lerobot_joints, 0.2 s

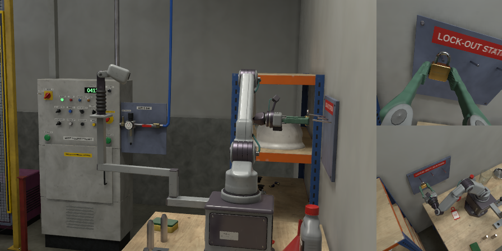R joints -1 34 103 91 -90 -42, 422 -209 1324, 0 -100 -1, -100 0 -1, 39. Camera -1350 -97 1516, 97 19 -13, 20 -98 1
{"j1.pos": -1.1, "j2.pos": 33.8, "j3.pos": 103.0, "j4.pos": 91.1, "j5.pos": -90.5, "j6.pos": -42.4, "grip.pos": 39}

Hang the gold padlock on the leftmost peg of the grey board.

{"j1.pos": 0.8, "j2.pos": 34.1, "j3.pos": 103.1, "j4.pos": 89.6, "j5.pos": -89.1, "j6.pos": -42.0, "grip.pos": 30}
